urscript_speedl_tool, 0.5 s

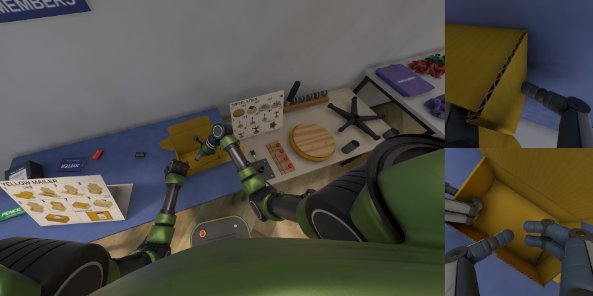R -119 784 417, -38 88 30, 49 -8 87, 13, tips 0 -15 129, 12 14 130, -12 14 130. L -241 880 366, 10 85 51, -94 26 -24, 6, tips 0 10 128, 12 -13 132, -12 -12 131. Base. Camera 903, 0 87 49, 100 0 0

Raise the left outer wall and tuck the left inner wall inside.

speedl(in_tool([0.057, -0.025, 0.034, -0.04, 0.59, -1.37]), a=5) # right
rq_move(229) # right
set_thumb([0.000, 0.000, 0.000]) # right
set_index([0.000, 0.000, 0.000]) # right
set_middle([0.000, 0.000, 0.000]) # right
speedl(in_tool([0.000, 0.000, 0.000, 0.00, 0.00, 0.00]), a=5) # left
rq_move(255) # left
set_thumb([0.000, 0.000, 0.000]) # left
set_index([0.000, 0.000, 0.000]) # left
set_middle([0.000, 0.000, 0.000]) # left
set_base([0.000, 0.000, 0.000])
